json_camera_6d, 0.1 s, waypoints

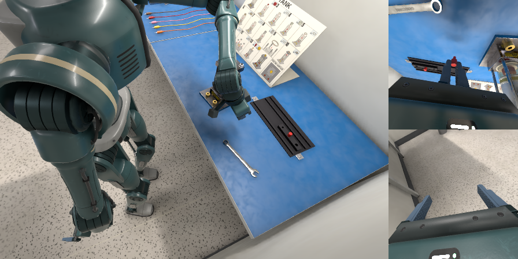R -523 398 878, -86 27 42, 1 -84 55, 110. L 171 -57 751, 37 36 86, -35 -80 49, 12. Base. Camera 1568, 9 -54 -84
{"right": {"position": [-0.523, 0.398, 0.878], "rotation": [-0.502, -0.476, -0.722, 0.006, -0.837, 0.547], "gripper": 0.110}, "left": {"position": [0.171, -0.057, 0.751], "rotation": [-0.859, 0.484, 0.168, -0.353, -0.797, 0.491], "gripper": 0.012}, "base": [0.000, 0.000, 0.000]}

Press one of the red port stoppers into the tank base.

{"right": {"position": [-0.523, 0.398, 0.878], "rotation": [-0.499, -0.476, -0.724, 0.006, -0.837, 0.547], "gripper": 0.110}, "left": {"position": [0.124, -0.091, 0.763], "rotation": [-0.843, 0.520, 0.138, -0.408, -0.785, 0.465], "gripper": 0.007}, "base": [0.000, 0.000, 0.000]}
